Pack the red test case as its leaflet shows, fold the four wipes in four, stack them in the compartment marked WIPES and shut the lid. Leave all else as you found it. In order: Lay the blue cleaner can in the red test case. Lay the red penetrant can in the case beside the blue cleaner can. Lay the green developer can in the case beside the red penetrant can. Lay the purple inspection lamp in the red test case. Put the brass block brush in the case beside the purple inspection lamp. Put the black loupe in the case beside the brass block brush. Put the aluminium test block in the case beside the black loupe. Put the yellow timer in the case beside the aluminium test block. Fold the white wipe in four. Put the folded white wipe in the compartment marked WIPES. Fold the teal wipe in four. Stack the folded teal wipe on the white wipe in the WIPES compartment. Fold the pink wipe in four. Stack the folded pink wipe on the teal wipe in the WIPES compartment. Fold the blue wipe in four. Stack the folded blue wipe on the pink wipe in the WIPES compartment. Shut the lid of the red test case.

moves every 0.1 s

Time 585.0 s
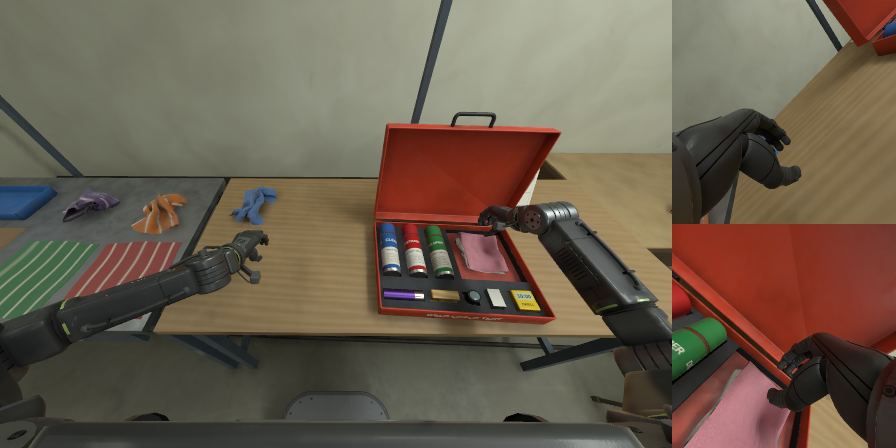C549 R612631358501600509505491600027t513521604i518559605m504562605r490561602l477563591e615590256 L447632340506595532483533407030t512482604i518439605m503439605r490439602l477437591e381582259 E500549

R463485475505497500500 L511496499499500501500
R460487474505497500500i500502500m500499500 L512497499
R459487474505497500500t500498500 L512497500499500500500
R458488474505496501500 L512497500499500500500
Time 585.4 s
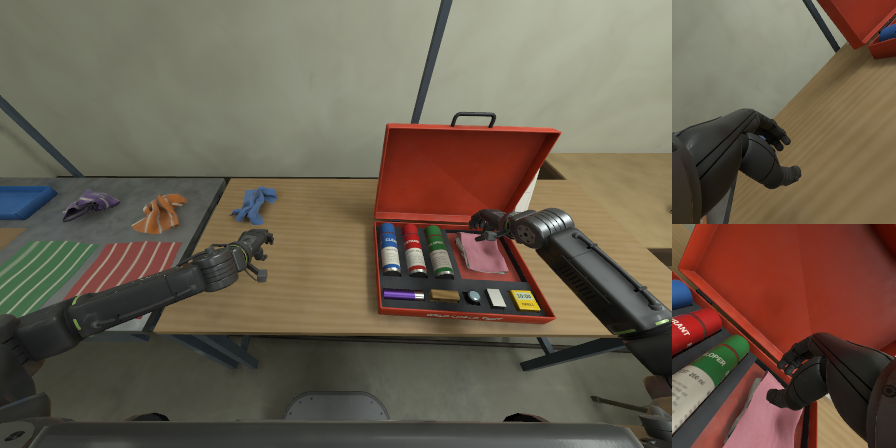C549 R599626351501599515502485599029t513519605i518560605m504561605r490561602l477563591e618589248 L451632340505595531482531407030t512482604i518439605m503439605r490439602l477437591e383584262 E500549

R458488475504496501500e505497484 L512496500499500500500
R457490477504496501500 L511496500499500500500
R457492479504497500500 L511497500499500500500
R455496483503497500500 L511497500499500500500
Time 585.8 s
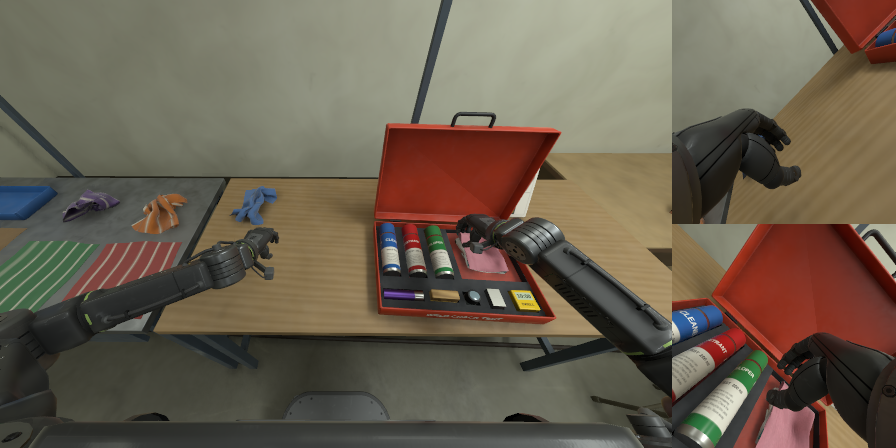C549 R587623344500598519498481598030t513518605i518560605m504561605r490561602l477563591e619589244 L454631341506595530482530406030t512482604i518439605m503439605r490439602l477437591e385586264 E500549

R454499487502496501500 L512497500
R452502490502496501500 L512496500499500500500
R452504492502496501500 L512496500
R452505493502496500500 L511496499499500500500
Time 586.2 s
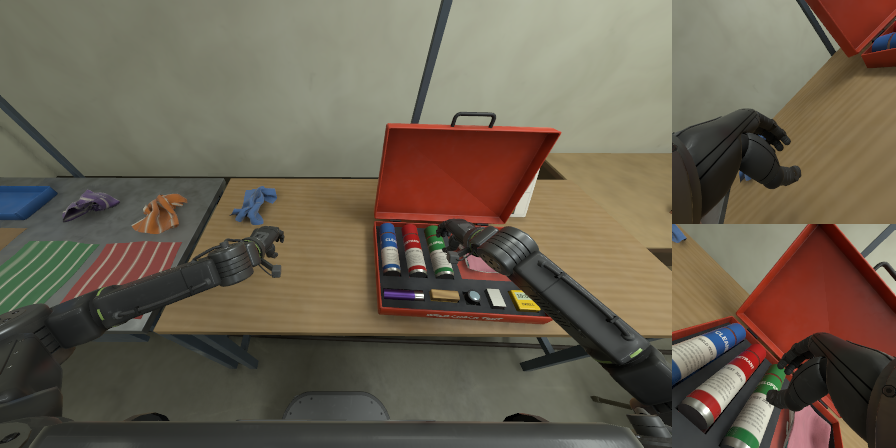C549 R570623340499598522494478597030t513518605i518560605m504561605r490561602l477563591e614596245 L459630341505596529482529406030t512482604i518439605m503439605r490439602l477437591e387588267 E500549

R451505494501496500500 L511497499499500500500
R450504494501496500500 L511497499499500500500
R449505494501496501500 L512497500
R450505494502496501500 L512496500499500500500
